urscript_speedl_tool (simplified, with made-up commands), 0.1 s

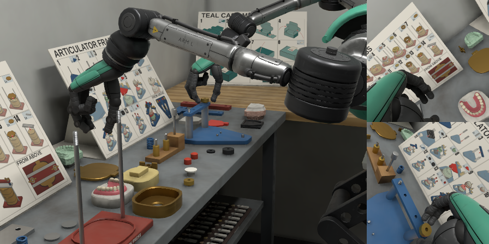R 56 380 1617, 0 100 2, -99 0 -14, 29, tips 14 24 124, 23 69 125, 7 69 125, -10 40 66, -22 39 60. L -164 304 1080, 0 100 0, 92 0 -38, 28, tips 15 -26 124, 23 -69 125, 6 -68 125, -10 -40 66, -21 -39 59. Base. Camera 479, 0 27 96, 100 1 0

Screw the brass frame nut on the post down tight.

right: speedl(in_tool([0.003, 0.005, -0.003, -0.03, -0.01, -1.42]), a=5)
right: rq_move(179)
right: set_thumb([0.000, 0.000, 0.000])
right: set_index([0.000, 0.000, 0.000])
right: set_middle([0.000, 0.000, 0.000])
right: set_ring([0.000, 0.000, 0.000])
right: set_little([0.000, 0.000, 0.000])
left: speedl(in_tool([0.000, 0.000, 0.000, 0.00, 0.00, 0.00]), a=5)
left: rq_move(180)
left: set_thumb([0.000, 0.000, 0.000])
left: set_index([0.000, 0.000, 0.000])
left: set_middle([0.000, 0.000, 0.000])
left: set_ring([0.000, 0.000, 0.000])
left: set_little([0.000, 0.000, 0.000])
set_base([0.000, 0.000, 0.00])
